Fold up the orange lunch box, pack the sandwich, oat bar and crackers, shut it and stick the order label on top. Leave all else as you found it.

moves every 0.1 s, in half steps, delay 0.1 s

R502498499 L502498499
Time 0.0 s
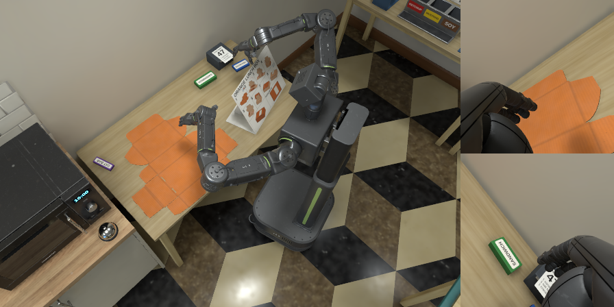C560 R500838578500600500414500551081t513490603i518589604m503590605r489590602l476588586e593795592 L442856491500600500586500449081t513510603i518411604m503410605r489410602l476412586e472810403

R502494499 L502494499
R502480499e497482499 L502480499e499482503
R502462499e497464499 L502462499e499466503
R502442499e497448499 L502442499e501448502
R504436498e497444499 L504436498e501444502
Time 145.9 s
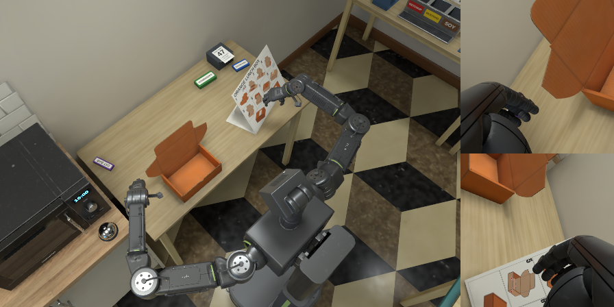C560 R536847516500598520400500500056t513505605i518574606m503574605r490574602l477576591e613813459 L399846402500600500535500406077t512506604i517416606m503416605r489415602l477416588e421807306

R501430498e496442502 L500432497e499438504
R500432497e496440502 L500434497e500438503
R500434497e499440502 L503436497e500438503
R500440497e499444502 L503442497e500442503
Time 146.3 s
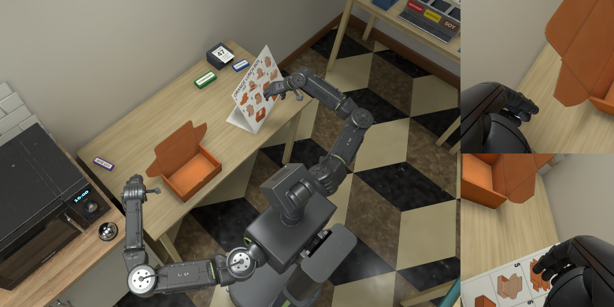C560 R536836516500598520400500500056t513505605i518574606m503574605r490574602l477576591e613804459 L399835402500600500535500406077t512506604i517416606m503416605r489415602l477416588e421797306

R501450498e499452502 L503450497e497450503
R501450498e499454502 L500450497e499452504
R501452498e497454500 L500450497e499452504
R500448497e499450502 L500448497e499448504
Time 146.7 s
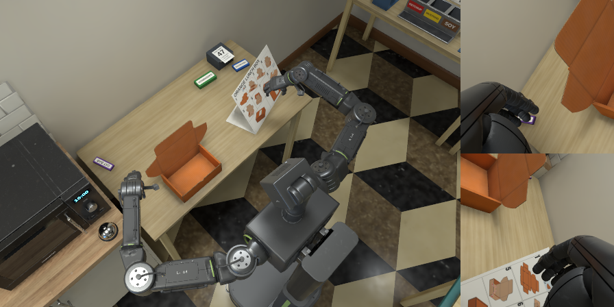C560 R536828516500598520400500500056t513505605i518574606m503574605r490574602l477576591e613795459 L399827402500600500535500406077t512506604i517416606m503416605r489415602l477416588e421789306

R501448496e499450502 L501450498e499448504
R501452496e499452502 L501454498e499452504
R503462497e499456502 L501464498e499458504
R501478498e499470502 Le497470503
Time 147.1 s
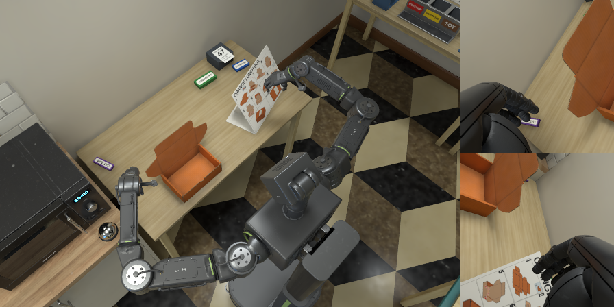C560 R536820516500598520400500500056t513505605i518574606m503574605r490574602l477576591e613787459 L399819402500600500535500406077t512506604i517416606m503416605r489415602l477416588e421781306

hold
hold
hold
hold
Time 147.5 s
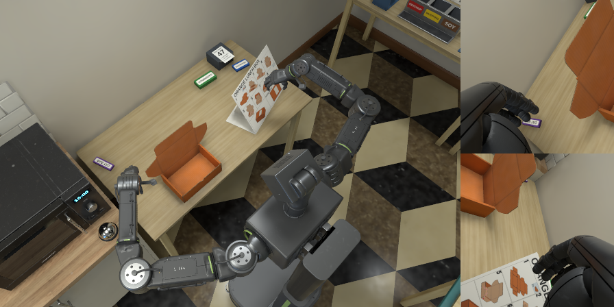C560 R536818516500598520400500500056t513505605i518574606m503574605r490574602l477576591e613783459 L399818402500600500535500406077t512506604i517416606m503416605r489415602l477416588e421777306

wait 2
B504498497
B510494492
L500498500 B517490486
L500500506 B524487481
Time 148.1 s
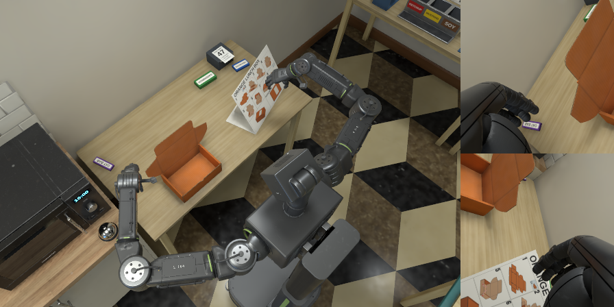C560 R538818517500598521400500501056t513505605i518574606m503574605r490574602l477576591e614783460 L399817406500600501533501406077t512506604i517416606m503416605r489415602l477416588e420777309

B530484477
B536480472
B540477468
B545474464
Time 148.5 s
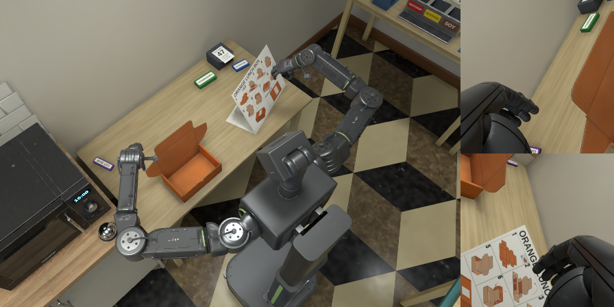C560 R546818533502598520400500508056t513505605i518574606m503574605r490574602l477576591e617784468 L399818431500600500527500404077t512506604i517416606m503416605r489415602l477416588e415777330

B549472460
B553469457
B556467455
B558466454
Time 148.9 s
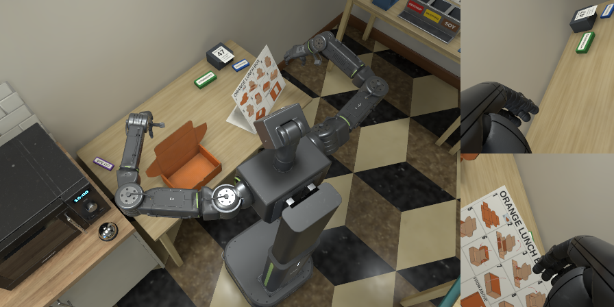C560 R562818554504598520402500519056t513505605i518574606m503574605r490574602l477576591e625784482 L404818470500600500515500401077t512506604i517416606m503416605r489415602l477416588e408777367

B559465452
B560465451
B560464452
B560465452
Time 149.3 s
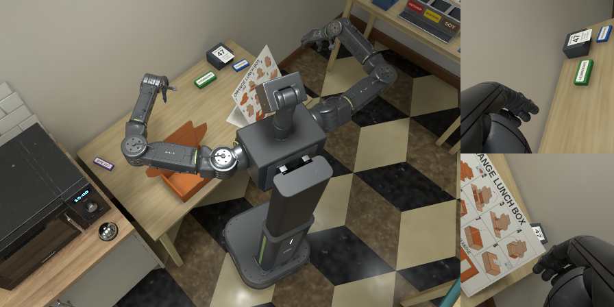C560 R584818578507598519406500533056t513505605i518574606m503574605r490574602l477576591e636783497 L416818516500600500502500400077t512506604i517416606m503416605r489415602l477416588e406777412

B558466453
B556467455
B553469458
B550471460
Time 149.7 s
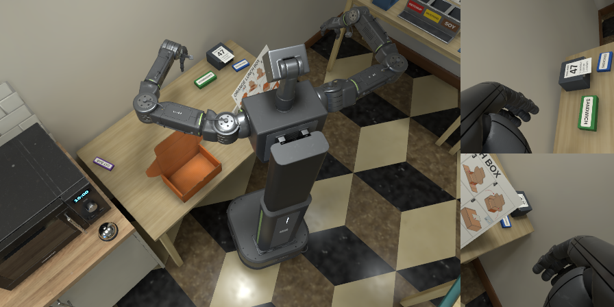C560 R608818598509598518411500545056t513505605i518574606m503574605r490574602l477576591e650783510 L434818559500600500489500401077t512506604i517416606m503416605r489415602l477416588e410777458

B546474463
B541476467
B536480471
B530483476
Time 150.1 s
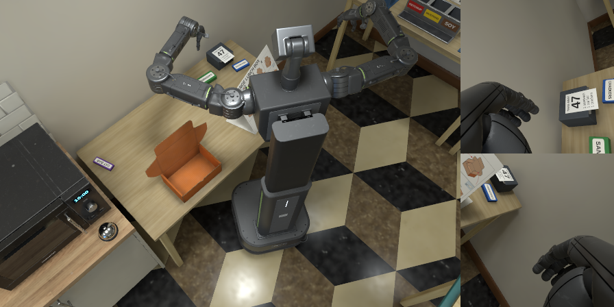C560 R629819611511598517416500554056t513505605i518574606m503574605r490574602l477576591e661783520 L451818589500600500479500402077t512506604i517416606m503416605r489415602l477416588e417777493

B524487481
B518490486
B511494491
B505497496
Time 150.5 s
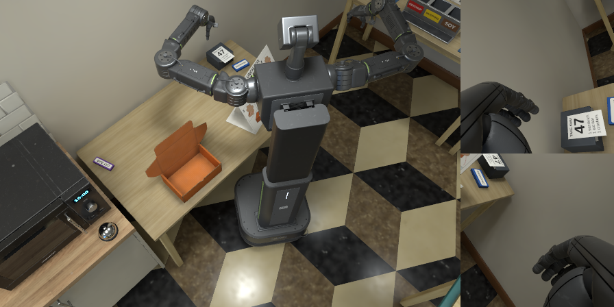C560 R639819616512598516419500558056t513505605i518574606m503574605r490574602l477576591e668783524 L461818604500600500474500404077t512506604i517416606m503416605r489415602l477416588e423777512

hold
hold
hold
hold
